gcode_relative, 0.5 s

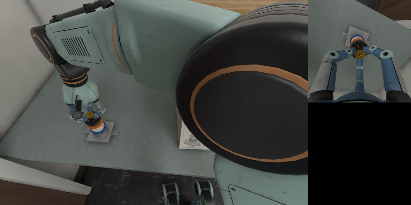R 332 402 957, -8 10 -99, 33 94 7, 21, tips 0 -18 146, 18 9 146, -15 9 145. Base. Camera 61 204 1365, 60 -4 -80, -7 -100 0

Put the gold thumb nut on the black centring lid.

G91 G1 X-2.0 Y-1.6 Z-0.1 A0.2 B0.4 C-64.4 S6.7
M100 (index) -1.1 0.2 -0.3
M100 (middle) -1.4 -0.2 0.0
